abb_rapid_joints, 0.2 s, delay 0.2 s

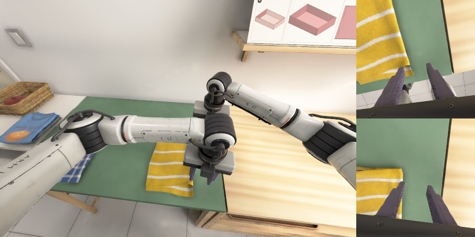R joints 68 25 -69 84 -112 96 65, 524 -119 867, 4 3 -100, -21 -98 -4, 50. L joints 72 -1 -86 98 -107 98 86, 324 -77 866, 0 3 -100, -21 -98 -3, 50. Torso joints 365. Base. Head 0 45. Camera 151 0 1336, 71 0 -71, 0 -100 0
T_ROB_R: MoveAbsJ [67.9,24.8,-68.6,83.6,-112.3,95.9,65.1], vmax, fine, tool0;
T_ROB_R: g_MoveTo 50.3;
T_ROB_L: MoveAbsJ [72.1,-1.3,-85.9,98.1,-107.1,98.3,85.9], vmax, fine, tool0;
T_ROB_L: g_MoveTo 49.9;
Set_torso [365.0];
Set_base [0.0,0.0,0.0];
Set_head [0.1,45.1];

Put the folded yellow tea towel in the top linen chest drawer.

T_ROB_R: MoveAbsJ [67.8,25.1,-68.6,83.8,-112.3,95.8,65.1], vmax, fine, tool0;
T_ROB_L: MoveAbsJ [72.1,-1.6,-85.9,97.8,-107.1,98.3,85.9], vmax, fine, tool0;
Set_base [0.0,0.0,5.2];
Set_head [0.1,45.0];
